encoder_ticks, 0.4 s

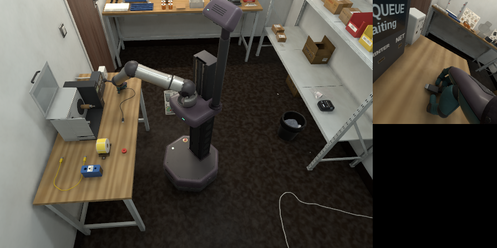R joints 48 71 -26 69 -21 26 99, 275 -617 818, 12 -10 -99, -66 -75 0, 16, tips 17 25 107, 17 69 108, 7 43 74, -10 40 66, -22 39 60. Torso joints 734. Base. Camera 745 831 2115, -40 -49 -77, -77 63 0
2595,2860,1748,2838,1804,2347,3177,16,17,25,107,17,69,108,7,43,74,-10,40,66,-22,39,60,734,0,0,2048

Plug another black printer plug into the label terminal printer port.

2595,2860,1748,2838,1804,2347,3177,8,17,30,107,18,61,108,7,43,74,-10,41,65,-21,39,60,734,0,0,2048
